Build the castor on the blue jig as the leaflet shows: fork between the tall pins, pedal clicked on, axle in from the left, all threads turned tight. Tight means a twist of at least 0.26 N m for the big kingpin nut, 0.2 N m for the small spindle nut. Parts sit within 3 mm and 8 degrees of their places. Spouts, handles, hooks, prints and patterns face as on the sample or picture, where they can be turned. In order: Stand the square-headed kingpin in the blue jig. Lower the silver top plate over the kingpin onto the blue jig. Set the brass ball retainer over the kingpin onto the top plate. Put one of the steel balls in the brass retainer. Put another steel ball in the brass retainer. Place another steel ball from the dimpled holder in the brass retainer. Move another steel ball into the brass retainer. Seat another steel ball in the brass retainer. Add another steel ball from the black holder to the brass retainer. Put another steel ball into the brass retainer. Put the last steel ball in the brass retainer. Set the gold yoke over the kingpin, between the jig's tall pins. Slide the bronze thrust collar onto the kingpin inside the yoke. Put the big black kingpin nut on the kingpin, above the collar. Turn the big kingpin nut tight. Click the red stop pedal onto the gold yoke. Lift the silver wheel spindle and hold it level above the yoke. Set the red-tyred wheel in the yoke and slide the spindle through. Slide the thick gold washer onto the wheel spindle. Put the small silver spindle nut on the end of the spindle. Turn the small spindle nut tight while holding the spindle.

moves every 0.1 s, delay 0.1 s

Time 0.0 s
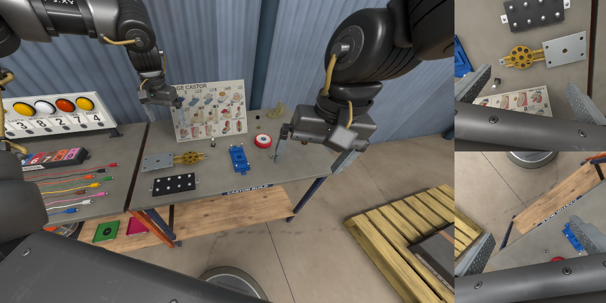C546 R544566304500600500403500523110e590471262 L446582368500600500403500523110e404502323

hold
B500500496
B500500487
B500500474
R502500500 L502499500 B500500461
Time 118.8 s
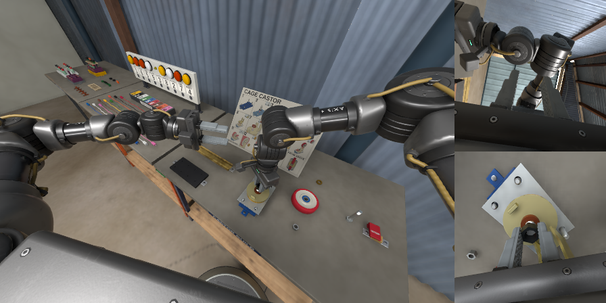C546 R532630328500600500463500593023e584534311 L501567331597500477500400499034e374561320

R500503499
R500506499
R500508500
R500507500
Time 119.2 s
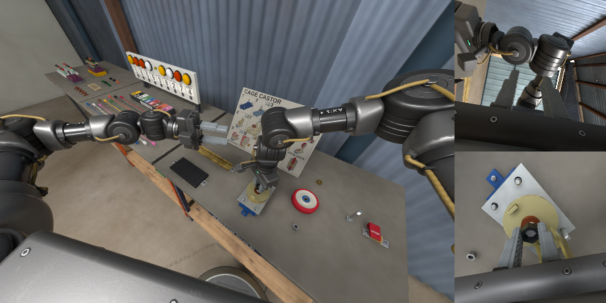C546 R532631328500600500463500593023e584535312 L501567331597500477500400499034e374561320

hold
hold
hold
R500504500500523500500
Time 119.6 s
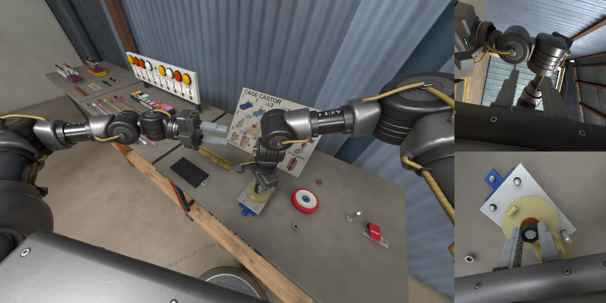C546 R532633328500600500463500593023e584536312 L501567331597500477500400499034e374561320

R500503500500546500500
R500503499500557500500
R500503499500558500500e500503501
R500503499499558501500e499499500
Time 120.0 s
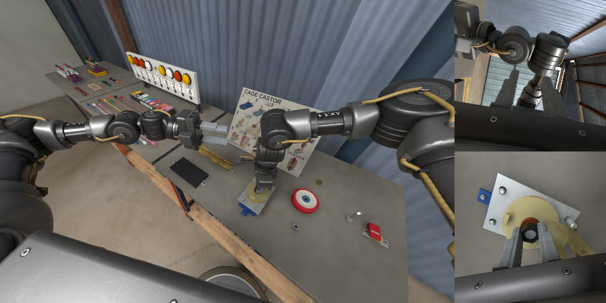C546 R531633328500600501511499599023e585539312 L501567331597500477500400499034e374561320

R500503499499558501500
R500503498499558500500e500501500
R500503498499558500500
R500503498500558500500e501501500
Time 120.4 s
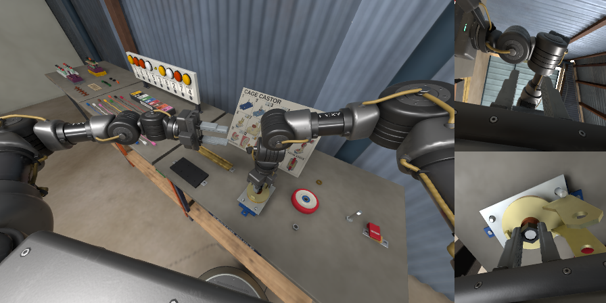C546 R532633329500600501580500560023e585539312 L501568331597500477500400499034e374561320

R500503498499558501500e499499500 Le501496501
R499502498499558501500
R499502498499558501500e499506501
R499502498499558501500e499500500
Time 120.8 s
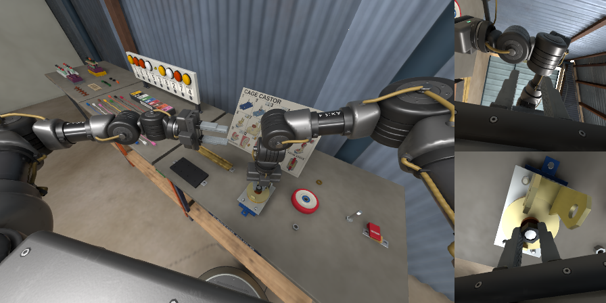C546 R532633329500600501598500482023e585539312 L501567331597500477500400499034e374560320

R499502498499558501500
R498502498500558501500e499500500
R498502499500558501500e499499500
R498502499500558501500
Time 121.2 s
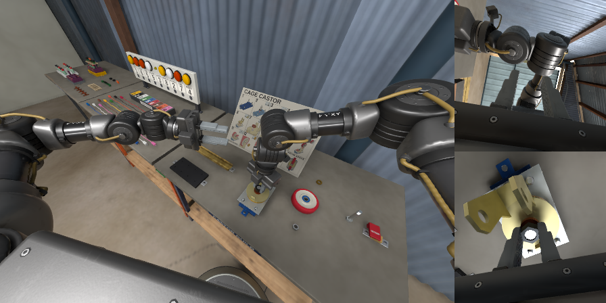C546 R532633328501600501555500416023e585539312 L501568331597500477500400499034e374560320

R498502499500557501500e502502500
R498502499500558501500e501500500
R498502500500558501500
R498501500500558501500e503502500
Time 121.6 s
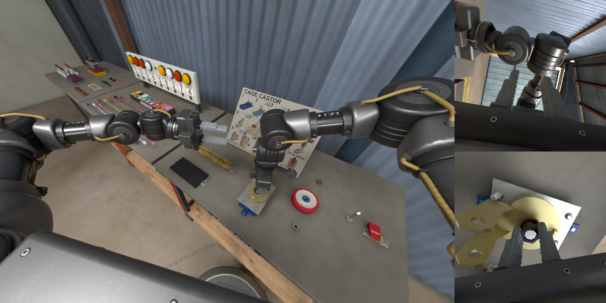C546 R532633328501600500477501403023e584538312 L501567331597500477500400499034e374560320

R499501500500558502500e502498499
R499501500500558501500
R499501500500554501500
R499501500500535501500
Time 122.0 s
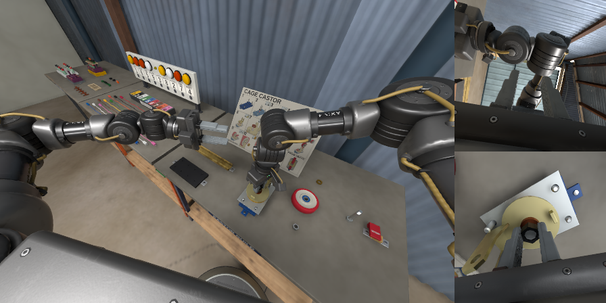C546 R532633328500600500413500450023e585539312 L501567331597500477500400499034e374560320

R499501500500515501500
hold
hold
R499501500500500500510
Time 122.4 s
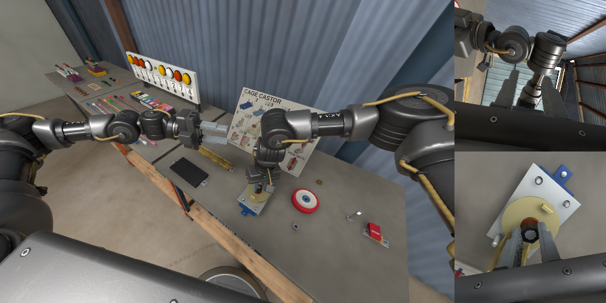C546 R532633328500600500402500480023e586541312 L501567331597500477500400499034e374560320

R499501500500500500509
hold
hold
R500499500501496500500
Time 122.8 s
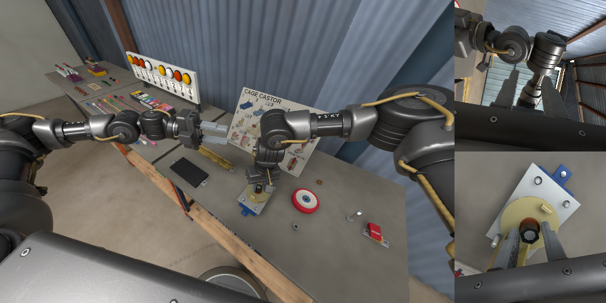C546 R531633328500600500402500480032e585541312 L501567331597500477500400499034e374560320

R501499500501477500500e498494500
R501500500500457500500
R500500500500446500500e496488499
R500500500500444500500
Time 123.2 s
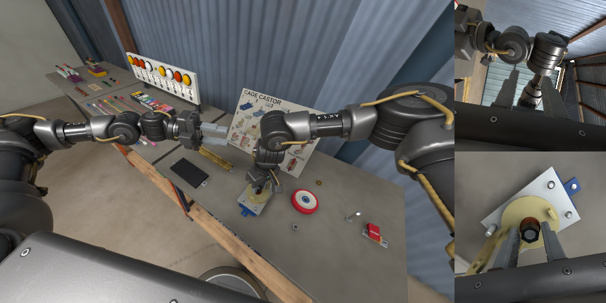C546 R532634328500600500418500443032e585540312 L501568331597500477500400499034e374560320

R500499500500443500500
R500499500500443500500e495488499
R500500499500443500500
R500500499500443500500
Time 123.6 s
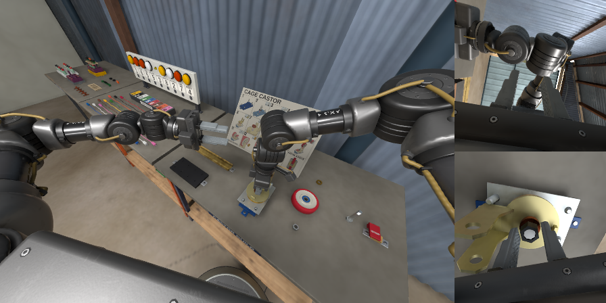C546 R531633328500600500484500401032e583535312 L501568331597500477500400499034e374560320

R500500500500443500500e494487498
R501500501500444500500
R500500500500444500500
R500499499501443500500
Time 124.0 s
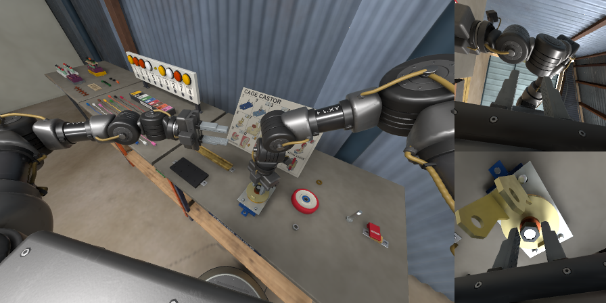C546 R532633328500600500560500420032e581530311 L501568331597500477500400499034e374560320

R500499500501442500500e492487498
R500500500500443500500
R500500500500443500500
R500500500500443500500e491488497
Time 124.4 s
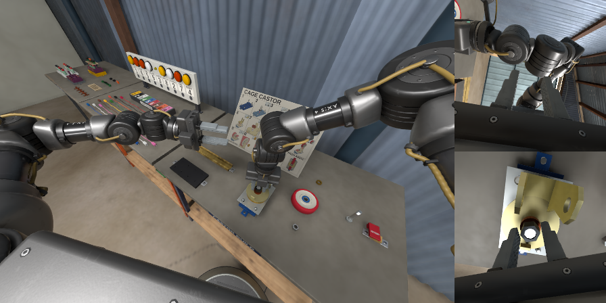C546 R531634328500600500599500488032e578526311 L501568331597500477500400499034e374560320

R501499500500444500500
R500499499500444500500e497496499
R500500499500444500500
R500501500500443500500e501500500
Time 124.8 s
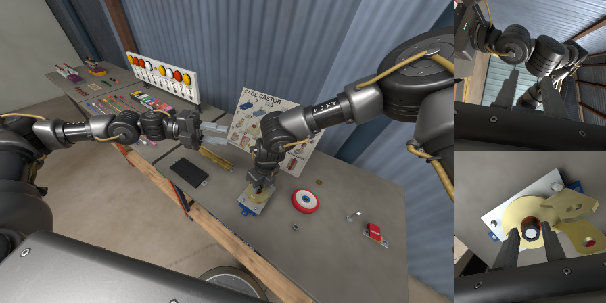C546 R531633328500600500578500563032e575522310 L501568331597500477500400499034e374560320

R501500500500443500500e501501500
R500500500500443500500
R500500500500443500500e501500500
R500499500500443500500
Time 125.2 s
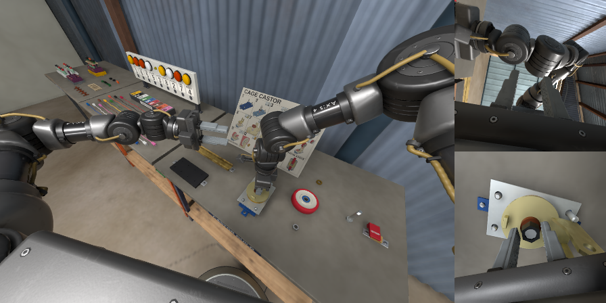C546 R532633328500600500508500600032e574522309 L501568331597500477500400499034e374560320

R500499500500443500500e503503501
R500500500500447500500
R500500500500466500500
R500500500500486500500
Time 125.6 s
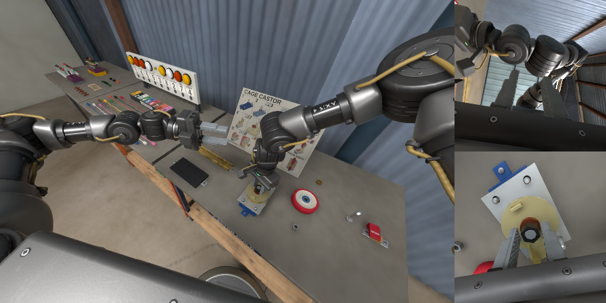C546 R531633328500600500437500578032e575522310 L501568331597500477500400499034e374560320

R500500499
R500500499500500500481
hold
hold
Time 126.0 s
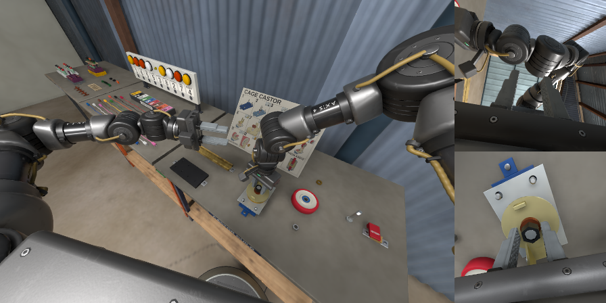C546 R532633328500600500433500574032e574522309 L501568331597500477500400499034e374560320

hold
hold
hold
R500500500500523500500
R500500500500545500500
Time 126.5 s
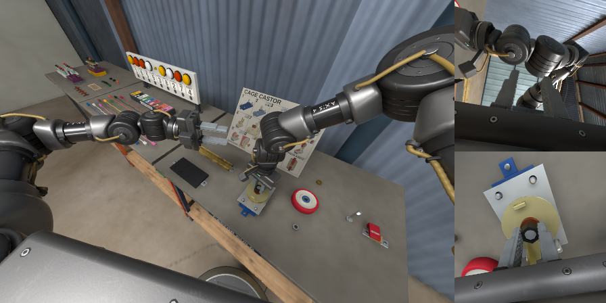C546 R532633328500600500435500576023e574522309 L501568331597500477500400499034e374560320

R500500500500556501500
R500500500500558501500
R500500500500558500500
R500500499500557500500
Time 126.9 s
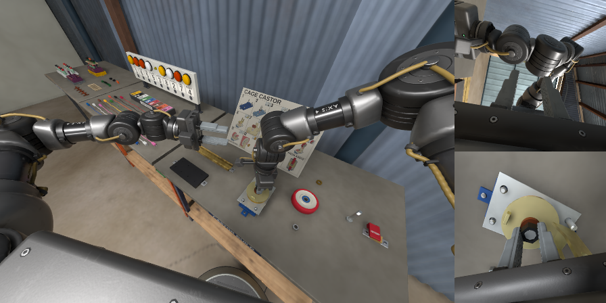C546 R531633328500600500508500600023e578526310 L501568331597500477500400499034e374560320

R500500499500557500500e508509501
R500500499500558500500
R500500499500557500500
R500500499500557501500
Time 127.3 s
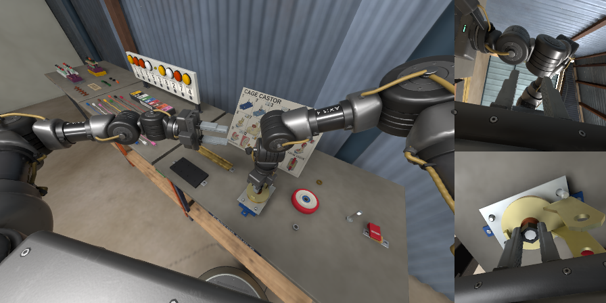C546 R531633328500600501578499563023e581530311 L501567331597500477500400499034e374560320

R500500498499558501500
R500500498499558501500e504510501
R499500498499558500500
R499500498499558500500
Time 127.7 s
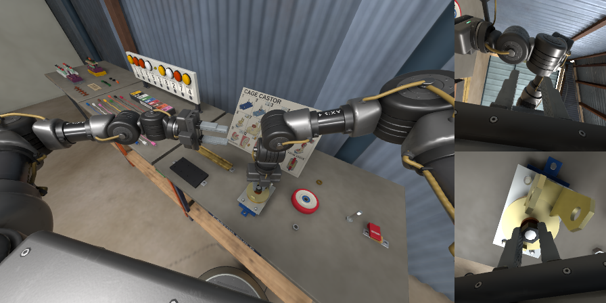C546 R532633328500600501599500486023e584535311 L501567331597500477500400499034e374560319

R499500498499558501500
R499500498499557501500e503503500
R499500498499557501500e499498500
R498500498499557500500
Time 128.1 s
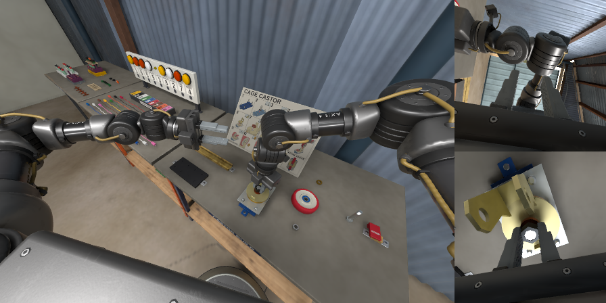C546 R532633328500600501558501418023e585539312 L501567331597500477500400499034e374560320

R498500499499558501500e501500500
R498500499499558501500e499499500
R498500499500558501500
R499500499500557501500e500502500
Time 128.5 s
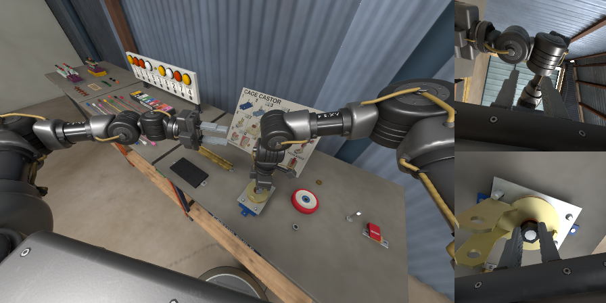C546 R532633328501600500479500402023e584539312 L501568331597500477500400499034e374560320

R499500499500557501500e502496499
R499500499500557501500
R499500500500557501500
R499500500500553501500
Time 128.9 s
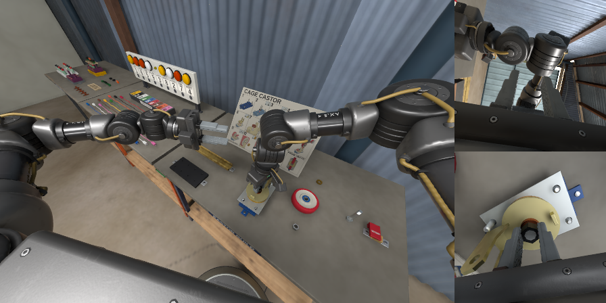C546 R532633328501600501415501447023e585539312 L501567331597500477500400499034e374560320

R499499500500536501500e504504500
hold
hold
hold
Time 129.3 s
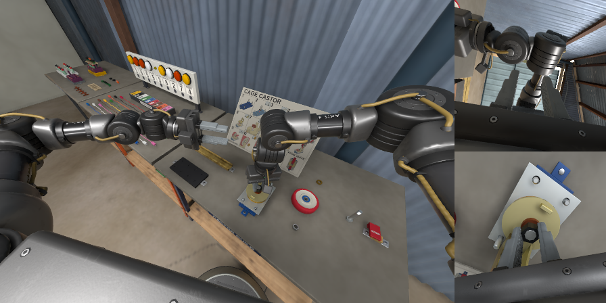C546 R532633328500600500401500486023e585542312 L501567331597500477500400499034e374560320

R499499500500500500510
R499500500500500501509
hold
hold
R501500500500488500500
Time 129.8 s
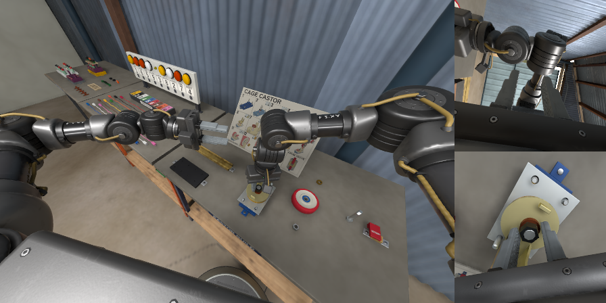C546 R531633328500600500401500486032e586542312 L501567331597500477500400499034e374560320

R500500500500467500500
R500499500500450500500
R500499500500444500500e495487499
R500500499500443499500
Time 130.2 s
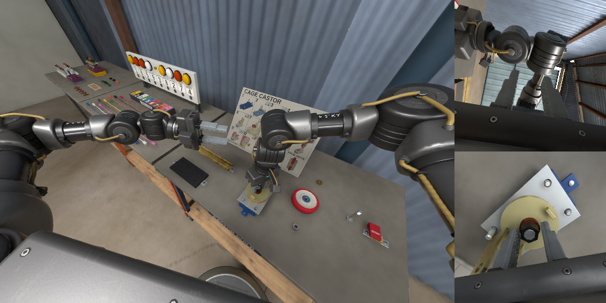C546 R531633328499600500414500449032e585540312 L501567331597500477500400499034e374560320

R500500499501443500500
R500500500500443500500
R501500500500444500500e495488499
R500499500500444500500
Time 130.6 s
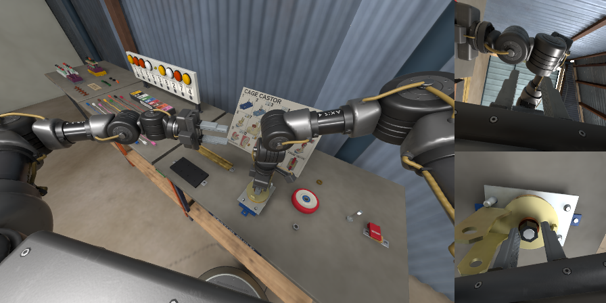C546 R531633328500600500478500403032e584536312 L501567331597500477500400499034e374560320

R500500499500443500500
R500500500501443500500
R500500500501443500500e493487498
R501500500500443500500
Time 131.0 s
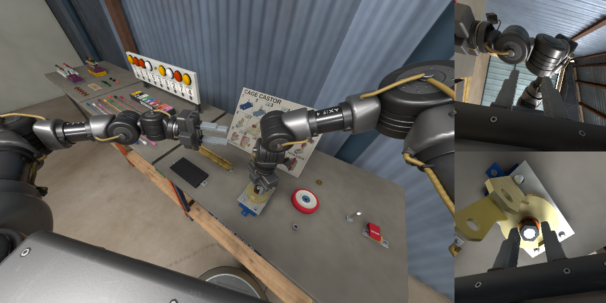C546 R531633328500600500554500416032e581532311 L501568331597500477500400499034e374560320

R500499500500443500500
R500499500500444500500
R500500500500443500500e491488498
R500500500500443500500
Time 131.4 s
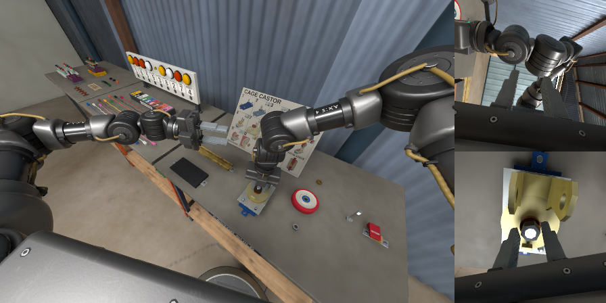C546 R531633328500600500598500481032e579527311 L501568331597500477500400499034e374560320

R500499500501443500500
R500500499501443500500
R501500500500443500500e498497499
R501500500500444500500
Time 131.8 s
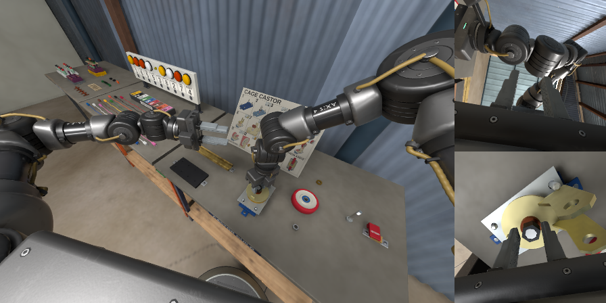C546 R531633328500600501581500558032e575523310 L501568331597500477500400499034e374560320

R500500500500444500500e502501500
R500500500500443500500
R500500500500443500500e501503501
R500500500500443500500
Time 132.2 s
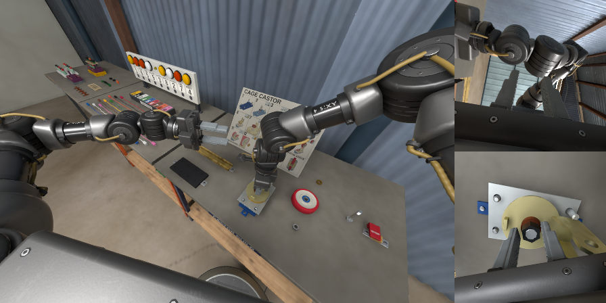C546 R531633328500600500515500599032e575522310 L501567331597500477500400499034e374560320

R500500499500443500500e500500500
R500500500500455500500e503504501
R500500500500476500500
hold
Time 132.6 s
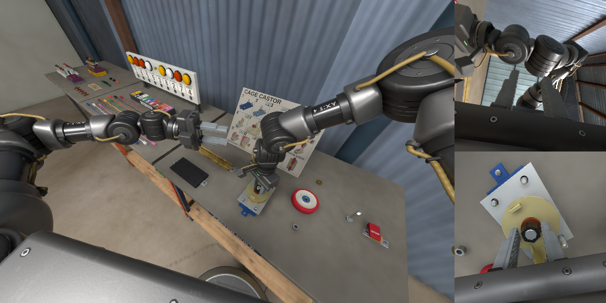C546 R531633328500600500443500582032e575523310 L501568331597500477500400499034e374560320

hold
R500499499500501500481
hold
hold
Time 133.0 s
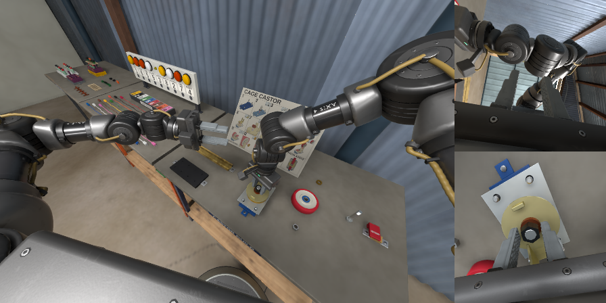C546 R532634328500600500438500579032e576523310 L501568331597500477500400499034e374560320

hold
hold
R500500500
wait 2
R500500500500522500500
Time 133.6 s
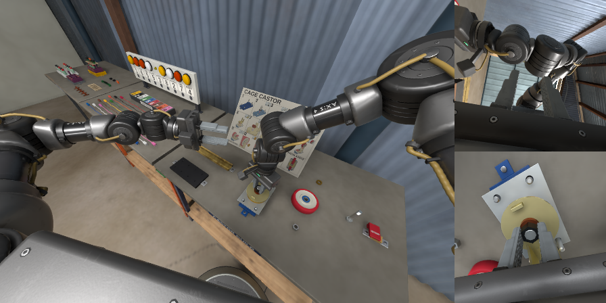C546 R531633328500600500439500579023e576523310 L501568331597500477500400499034e374560320

R500500500500544500500
R500500500500555500500
R500500500500556500500
R500500499500557500500
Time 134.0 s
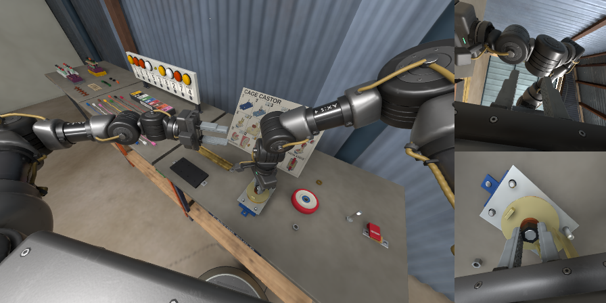C546 R531633328500600500483500599023e578526310 L501568331597500477500400499034e374560320

R500500499500557500500
R500500499500557500500e507509501
R500500499500557501500
R500500499500557501500
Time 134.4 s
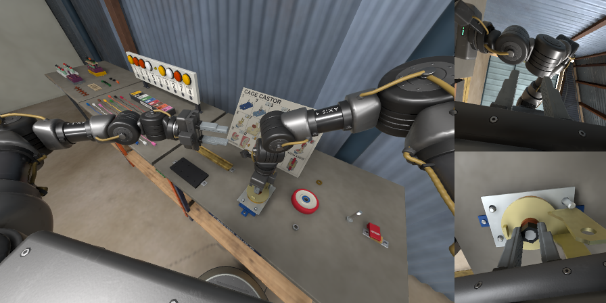C546 R531633328500600501559499580023e581531311 L501568331597500477500400499034e374560320

R500500499499557500500
R500500499499557500500
R499500498499556501500e504509501
R499500498500556501500
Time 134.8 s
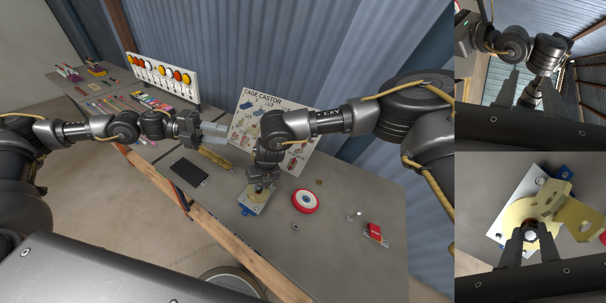C546 R532633328500600501599500512023e583536312 L501567331597500477500400499034e374560320

R499500498500556501500
R499500498499556501500e502510501
R499500499499557501500e500500500
R498500499499557501500
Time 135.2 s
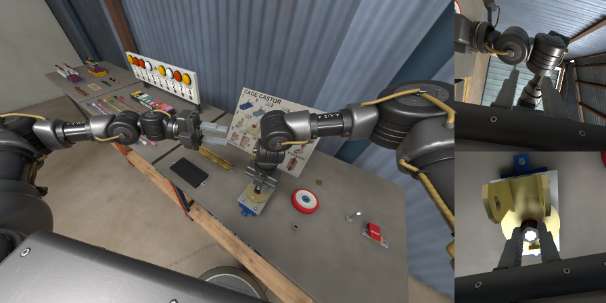C546 R532634328500600501578500437023e585540312 L501568331597500477500400499034e374560320

R498500499499556501500e498500500
R498500499500557501500e498498500
R498500499500557501500
R498500499500557501500e501500500
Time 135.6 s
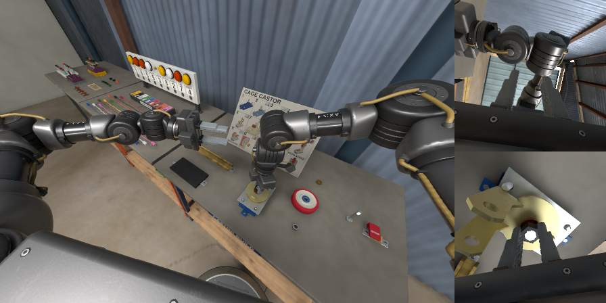C546 R532634328501600500509500400023e584539312 L501568331597500477500400499034e374560320

R499500499500556502500e501496499
R498500499500557501500
R498500500500557501500
R499500500500557501500e502501500
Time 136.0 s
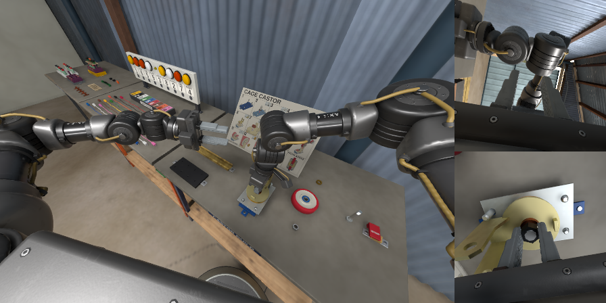C546 R532634328501600501434501425023e584539312 L501568331597500477500400499034e374560320

R499500500500554502500
R499500500500534501500e500500500
hold
R499500500500502501500
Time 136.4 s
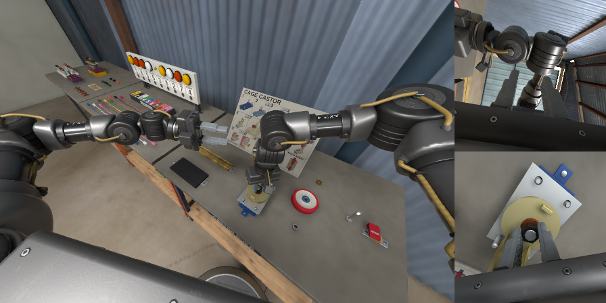C546 R532634328500600500401500484023e585541312 L501568331597500477500400499034e374560320

hold
hold
R499500500500500500510
R499500500500500500509
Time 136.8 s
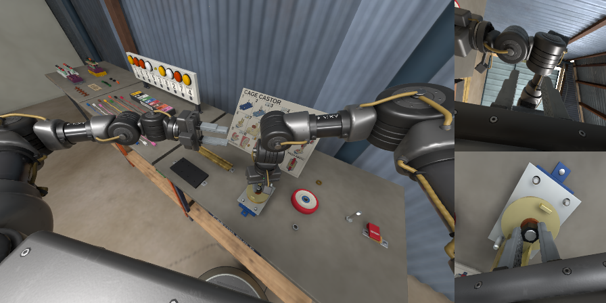C546 R532634328500600500401500486023e585541312 L501568331597500477500400499034e374560320

hold
hold
R501500500500488501500
R501500500500467501500
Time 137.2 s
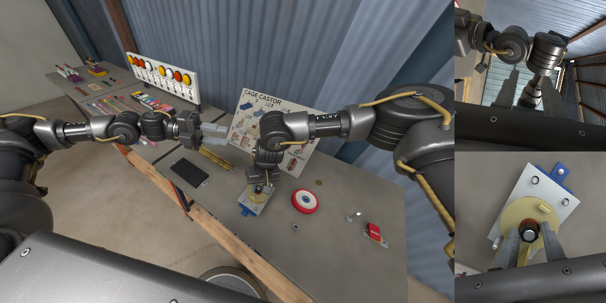C546 R531634328500600500401500486032e585541312 L501568331597500477500400499034e374560320

R500500500501450500500e496489499
R500500500501444500500
R500499500500443499500
R500499500500443499500e493488499
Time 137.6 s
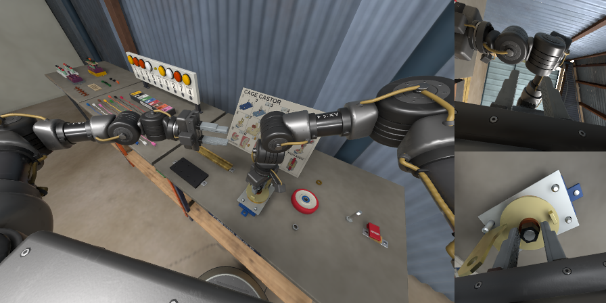C546 R531634328500600501426500433032e584537312 L501568331597500477500400499034e374560320

R500500500500444500500
R500500499500443500500e495486498
R501500500500443500500
R500499500500444500500
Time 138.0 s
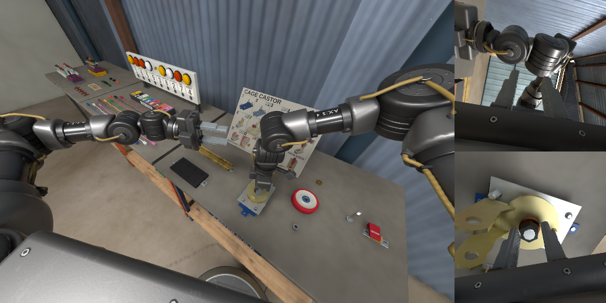C546 R531634328500600500498500400032e581532311 L501568331597500477500400499034e374560320

R500500500500443500500
R500500500500444500500e492487498
R500500500500443500500
R500499500501443500500
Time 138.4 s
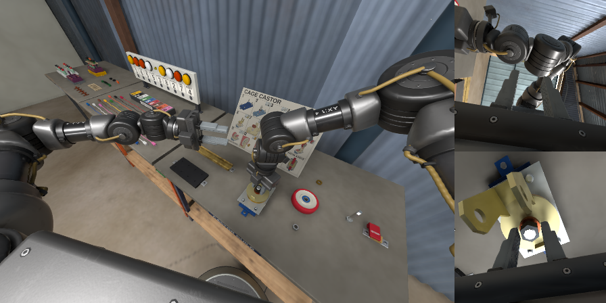C546 R531634328500600500570500429032e579528311 L501568331597500477500400499034e374560320

R500500499500443500500
R501500500500443500500e490488497
R500500500500444500500e495493498
R500499500501444500500
